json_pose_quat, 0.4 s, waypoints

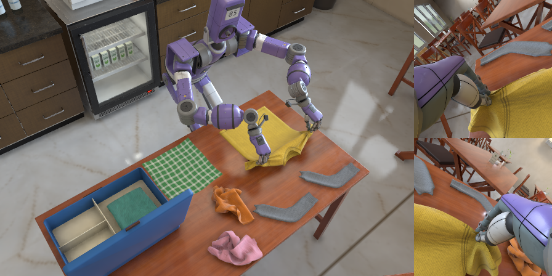R 705 -173 92, 15 -4 -99, 96 -22 15, 0, tips 16 40 125, 22 52 126, 5 49 126, -12 47 122. L 705 158 93, 16 3 -99, -96 -22 -16, 0, tips 16 -36 126, 22 -51 126, 9 -51 126, -12 -47 122. Base. Camera 1343 -1045 1486, -49 41 -77, 61 79 3
{"right": {"position": [0.705, -0.173, 0.092], "rotation": [0.062, 0.780, 0.621, 0.046], "gripper": 0.000, "thumb": [0.016, 0.040, 0.125], "index": [0.022, 0.052, 0.126], "middle": [0.005, 0.049, 0.126], "ring": [-0.012, 0.047, 0.122]}, "left": {"position": [0.705, 0.158, 0.093], "rotation": [0.062, -0.778, 0.623, -0.050], "gripper": 0.000, "thumb": [0.016, -0.036, 0.126], "index": [0.022, -0.051, 0.126], "middle": [0.009, -0.051, 0.126], "ring": [-0.012, -0.047, 0.122]}, "base": [0.000, 0.000, 0.000]}

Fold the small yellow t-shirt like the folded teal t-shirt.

{"right": {"position": [0.710, -0.172, 0.121], "rotation": [0.083, 0.773, 0.625, 0.063], "thumb": [0.019, 0.074, 0.107], "index": [0.019, 0.032, 0.116], "middle": [0.005, 0.037, 0.119], "ring": [-0.012, 0.048, 0.122]}, "left": {"position": [0.711, 0.159, 0.122], "rotation": [0.079, -0.772, 0.627, -0.065], "thumb": [0.019, -0.075, 0.107], "index": [0.019, -0.030, 0.116], "middle": [0.005, -0.040, 0.120], "ring": [-0.012, -0.048, 0.122]}}
